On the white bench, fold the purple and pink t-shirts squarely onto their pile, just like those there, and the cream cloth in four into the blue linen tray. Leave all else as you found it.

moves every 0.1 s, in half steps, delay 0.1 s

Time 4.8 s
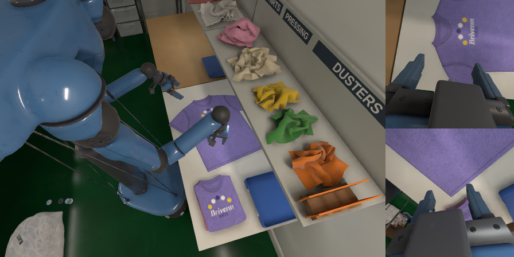C559 R520712357500600501598500479062e454678318 L473703434558580513522500403094e368665390

hold
hold
hold
B498502500
B493508500
R498498501 B486517500
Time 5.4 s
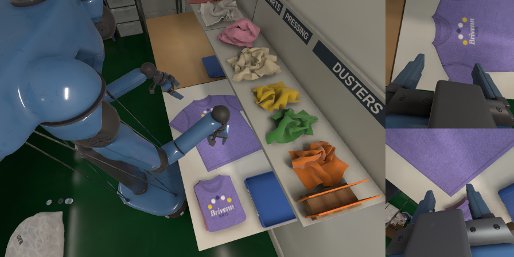C559 R520713357500600500598500480062e454678318 L472703434558580513522500403094e367665390

B480524500
B476528499
B475530499
B476528499
B480523499
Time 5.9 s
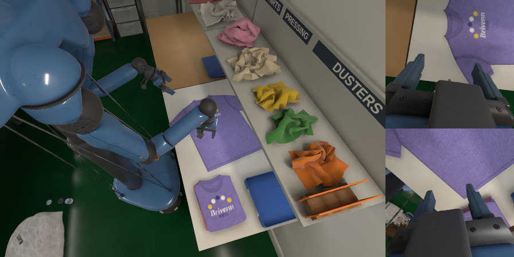C559 R506712367500600500598500479062e440678329 L458703444558580513522499403094e354665401

B487516499
B494507500
hold
hold
hold
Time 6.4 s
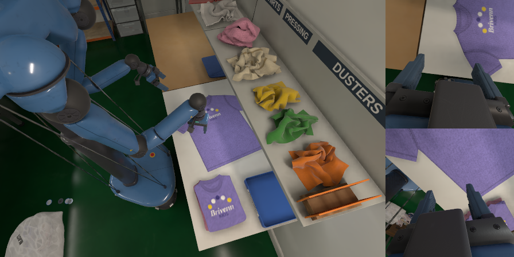C559 R497712373500600499598500479062e432678334 L450703450559580513522499402094e346665406

hold
hold
hold
hold
hold
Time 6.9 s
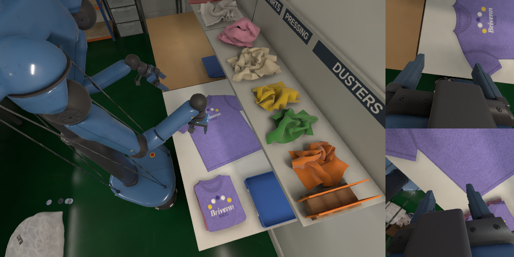C559 R498712373500600500598500479062e432678334 L451703450558580513522499402094e346665406

R506504493500498500488 L507504498501506502500
R511508488500494500500 L513510497502514507494
R515512483500490500500 L519516497506522510500
R519514480500488500500 L524522496507528512490
R522516479500486500500 L526524494507530514500
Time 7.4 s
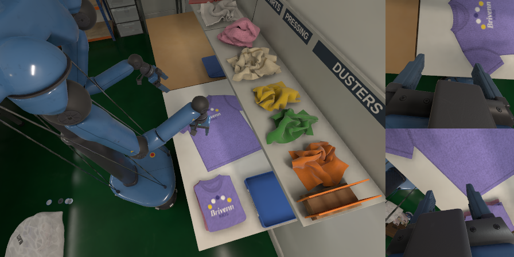C559 R500714370500600500599500484061e433678334 L454706449556582509512503401094e350668409

R522516479500486500500 L526522494507530514496
R522516477500488500500 L526522494507530514500
R522514477500488500500 L527522492507528514496
R522514479500486498500 L526522494507528514500
R522516479500486498500 L524522494507530514495
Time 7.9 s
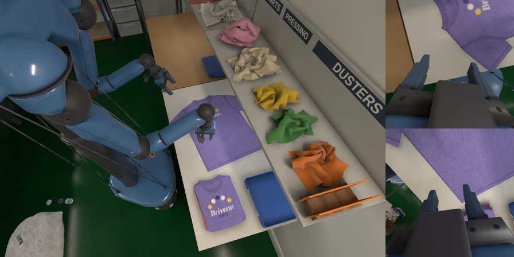C559 R506718364499600500600501495050e435677333 L460712447547588501486509401076e361675417

R520516476500488500500 L524522494507530514500
R520516476500488500497 L526522494507530514496
R520516476500488500500 L528522495505530514500
R522516479500486500500 L526522494507530514496
R522516477498486500500 L526522494507530514500
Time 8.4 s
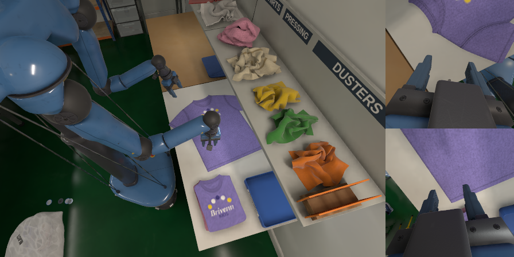C559 R512723357499600500600500509047e438677332 L468719445533594495454511412067e375679423

R522516477499488498500 L526522494507528512496
R522514479500488498500 L526522494507528512500
R520514478500486500500 L526520494507530514496
R520516476500486500500 L526520494507530514500
R522516477500488500500 L526522494507530514496
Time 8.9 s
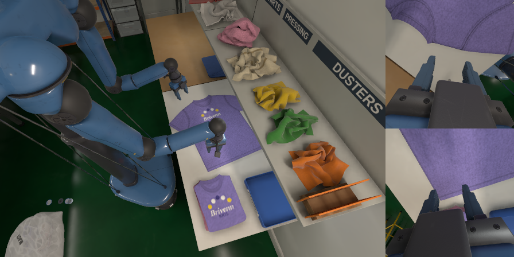C559 R518728351500600500598500522047e441676331 L476725444518598495429509430055e388680428

R522516477500488500500 L526522494507530514500
R520516478500488500500 L526522494505528512497
R519514480500488498500 L522520495505526512500
R517512482500490500500 L520516495505524512500
R514508487500492500500 L516512496504518507500
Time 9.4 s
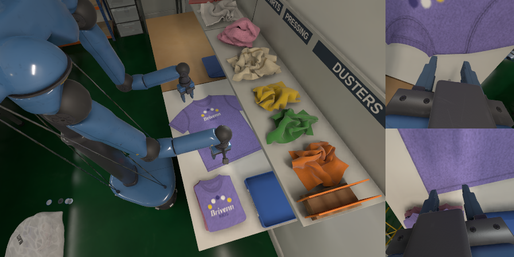C559 R524732345500600500594500533047e445675329 L483732442505600498412503452048e401679431

R509506490500494500500 L511510499503512505500
R503502495 L506506500501508502500
R500500498 L502500499502502500497
L498498500500500500500
hold
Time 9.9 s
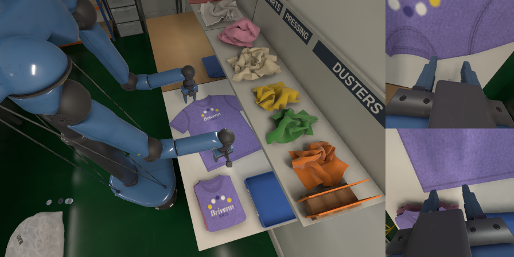C559 R526734342499600500593501538047e448674329 L486734441500600500407500462048e406679431

L500500500
hold
hold
hold
R500510500 L500510500
R498524500 L498524500
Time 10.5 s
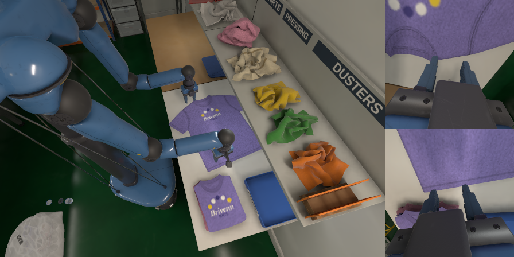C559 R526734342499600500593500538047e447674329 L486734441500600500407500462045e407679431

R499538498 L499538498
R500548498 L499548498
R500548498 L500548498
R499542498 L500542498
R499532498 L500532498
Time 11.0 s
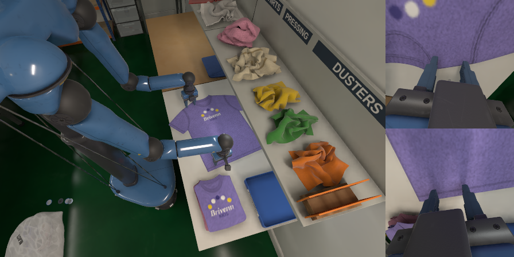C559 R526746342499600500593501538047e449673329 L485746441499600500407499462045e407679431

R500522498 L499522498
R500510500 L498512500
R500502500
R500500500500500498497
hold
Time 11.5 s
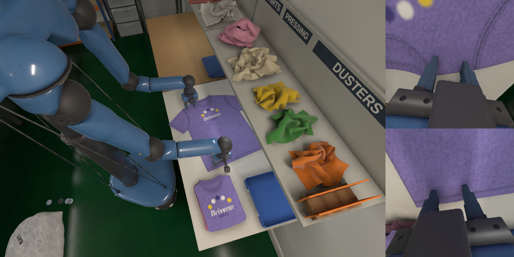C559 R526750342500600500593500538047e449673329 L485750441500600500407500462045e407678431

hold
hold
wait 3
R498502500500500500503 L500502500
R498504500
R500504500 L500502500
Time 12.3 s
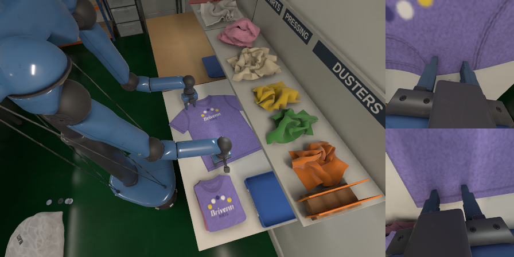C559 R526750342500600501593500538044e449673329 L485750441500600500407500462045e407678431

hold
R500504500 L500502500
R498504500500500502493 L500502500500500500495
R498504500 L500504500
R500506500500500500493
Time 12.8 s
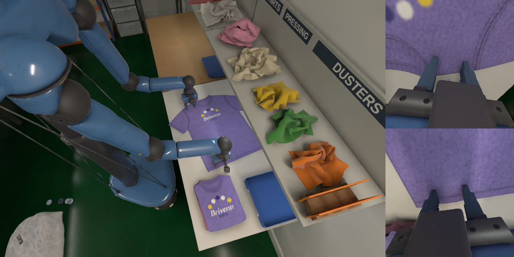C559 R526751342500600500593500538047e449673329 L485751441500600500407500462045e407678431

hold
hold
hold
R498506500500500500496 L500504500500500500495
hold
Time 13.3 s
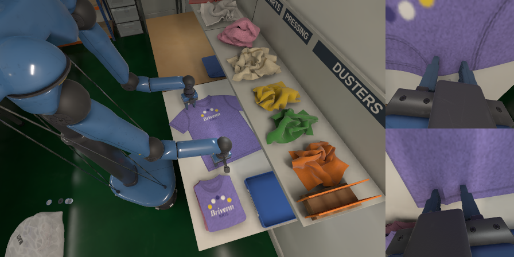C559 R526751342500600500593500538040e449673329 L485751441500600500407500462035e407678431

R498504500500500502496
hold
R500506500
hold
R500506500500500500495 L500504500501500502496
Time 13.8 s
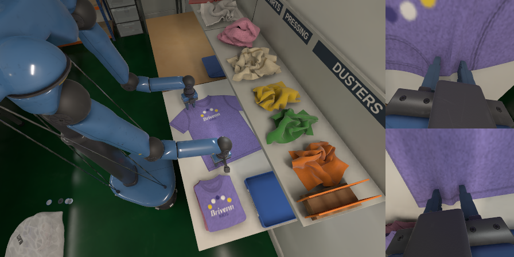C559 R526751341500600500593500538037e450673329 L485751441500600500407500462035e407679431

hold
L500504500500500500500
hold
R498504500500500500495 L498504500500500500495
hold
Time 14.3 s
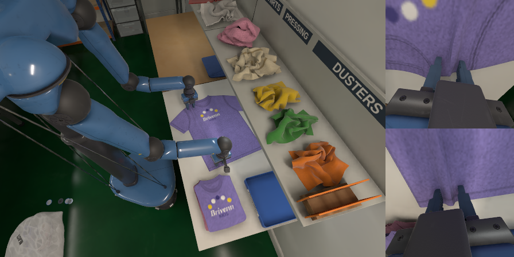C559 R526751342500600500593500538027e450673329 L485751441500600500407500462027e407678431

R500506500 L500504500
hold
R500506500500500500495 L500504500500500502495
hold
hold
L500506500
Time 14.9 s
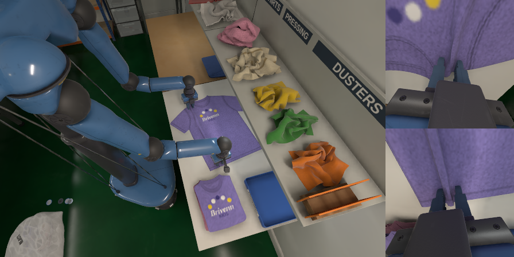C559 R526751342500600500593500538022e449673329 L485751441500600500407500462022e408678431

R498506500500500502496 L500506500500500500495
hold
hold
L498504500
R500506500500500500494 L498504500500500500496
hold
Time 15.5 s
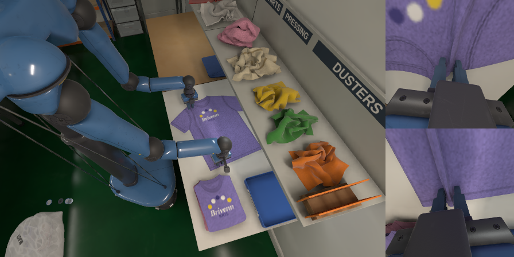C559 R526751341500600500593500538018e450673329 L485751441500600500407500462017e407678431

L500506500
hold
R498506500500500500497 L500506500500500502496
R498506500500500502506
hold
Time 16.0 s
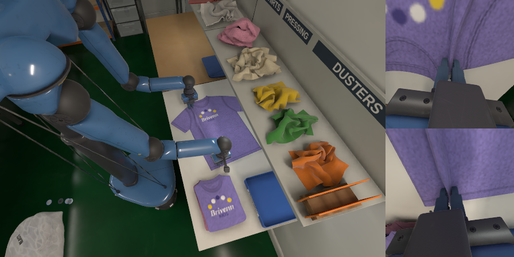C559 R526751341501600500593500538009e449673329 L485751440500600500407500462009e407678431

L500504500
R500506500500500500504 L500504500502500500497
hold
R498506500500500500490
hold
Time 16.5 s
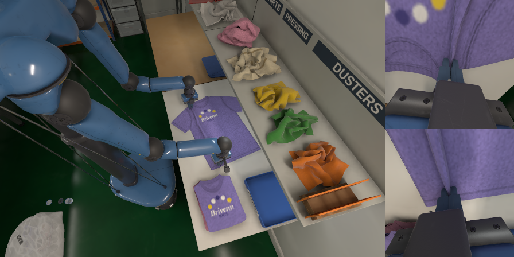C559 R526751342500600500593500538004e450673329 L485751441500600500407500462005e407678431

L498506500
hold
hold
L500504500
hold
hold
L498506500
hold
hold
L500504500
hold
L500506500
hold
hold
hold
L498504500
R498508500
hold
R498506500 L500506500
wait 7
L500504500
R498508500
hold
R498506500 L500506500
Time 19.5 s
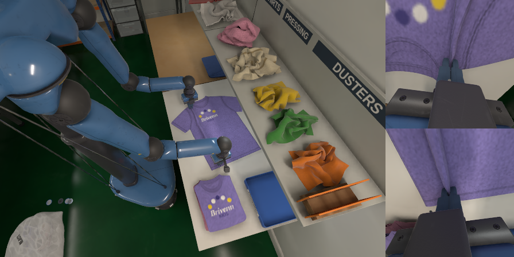C559 R526751342501600500593500538004e449673329 L485751440500600500407500462005e407678431

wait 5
R498508500 L500504500
hold
hold
R498506500 L500506500
hold
hold
hold
hold
R498508500 L500504500
hold
R498506500
L500506500
hold
hold
hold
L500504500
R498508500
hold
R498506500 L500506500
hold
hold
R498494500 L500494502500500500500
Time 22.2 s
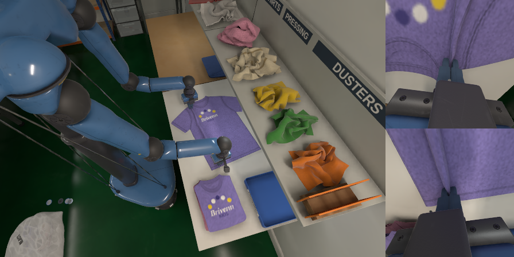C559 R526751342501600500593500538004e449673329 L485751440500600500407500462005e407678431

R496480501502500500500 L500480502500502498500
R496462501503502497500 L503462505501502496500
R494450500501504494500 L504448507500502494500
R493444502501504494500 L502444507500504494500
R491444502501504494500 L502444507501504494500
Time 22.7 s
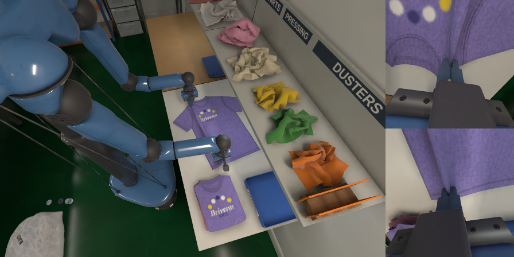C559 R525743342503600501593497536004e445675329 L486743442503600500407503464005e405679431

R493444504502504492500 L506444510504504491500
R493444504503504488500 L509442513505506489500
R492442506505506489500 L511442515503506488500
R490444508505506489500 L510442517503506486500
R490446508503506486500 L510446517505506487500
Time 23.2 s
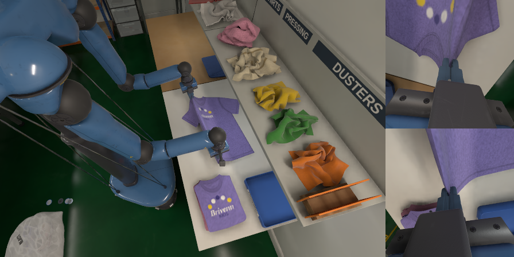C559 R523727343512599503594488532004e438677328 L488727444512599502406513468005e402679431

R490448508503506486500 L514450518505506489500
R496454509505506489500 L518454517503506488500
R501460511505506489500 L522458518503504488500
R511466513502506490500 L532464520505504489500
R521468514502504490500 L540468520504506491500
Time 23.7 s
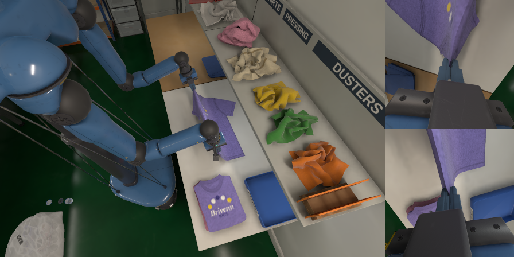C559 R521713346524597506593475526004e432678327 L492713449524597505407525474005e403679431

R527472515504504491500 L545474519504504493500
R528478513504504493500 L543480519504504493500
R524486510503502495500 L535484515504502493500
R517490508501502494500 L526488511501502494500
R507494504501502496500 L513494505
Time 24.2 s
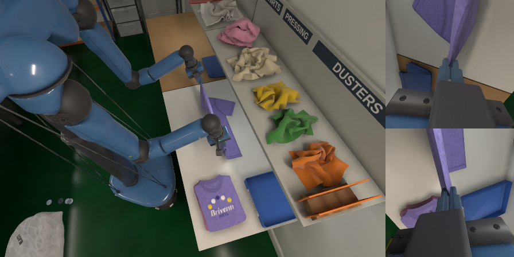C559 R528707349531595508592468522004e436677328 L504707454532595507408533479005e411677433

hold
hold
R500500500
hold
hold
